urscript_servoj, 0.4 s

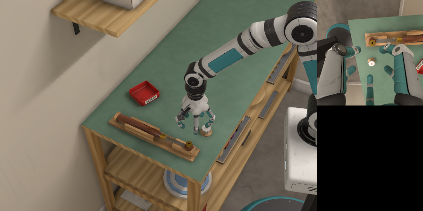R joints 6 17 120 0 44 72, 503 -46 186, 0 0 -100, 21 -98 0, 81, tips 0 -49 147, 47 -15 146, 28 39 147, -28 39 147, -46 -15 146. Torso joints 760. Base. Camera 374 995 1393, 17 -66 -73, -98 -20 -5
servoj([0.1035, 0.2897, 2.0911, -0.0019, 0.7630, 1.2525])
rq_move(125)
set_thumb([0.000, -0.049, 0.147])
set_index([0.047, -0.015, 0.146])
set_middle([0.028, 0.039, 0.147])
set_ring([-0.028, 0.039, 0.147])
set_little([-0.046, -0.015, 0.146])
set_torso([0.760])
set_base([0.000, 0.000, 0.0000])

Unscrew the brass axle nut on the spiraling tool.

servoj([0.0883, 0.3239, 2.0851, -0.0076, 0.7310, 1.5547])
rq_move(154)
set_thumb([0.000, -0.038, 0.147])
set_index([0.037, -0.012, 0.146])
set_middle([0.023, 0.031, 0.147])
set_ring([-0.022, 0.031, 0.147])
set_little([-0.037, -0.012, 0.146])
